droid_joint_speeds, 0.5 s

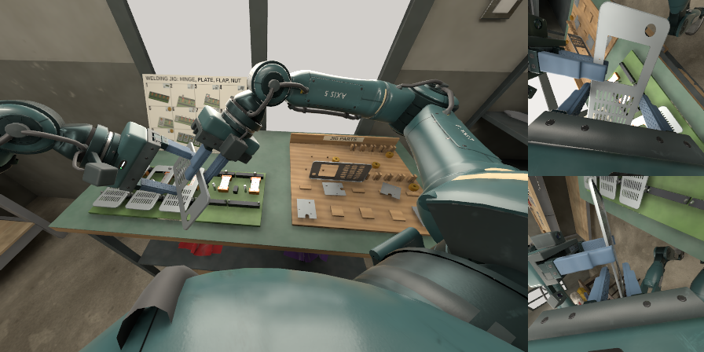R joints 88 48 -77 121 -71 57 70, 374 -22 239, -1 71 -70, 0 -70 -71, 24. L joints 90 43 -83 113 -70 55 -114, 412 7 219, 0 -70 -72, 0 72 -70, 85. Torso joints 375. Base. Head -25 46. Camera 103 -34 484, 63 -30 -72, -43 -90 0

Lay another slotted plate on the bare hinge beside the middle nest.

[0.12, 0.40, 0.05, -0.04, 0.27, 0.43, 0.29, 0.75, 0.04, -0.07, -0.07, -0.06, -0.02, 0.03, 0.32, 0.32, 0.000, 0.000, 0.000, 0.000, 0.00, 0.00]
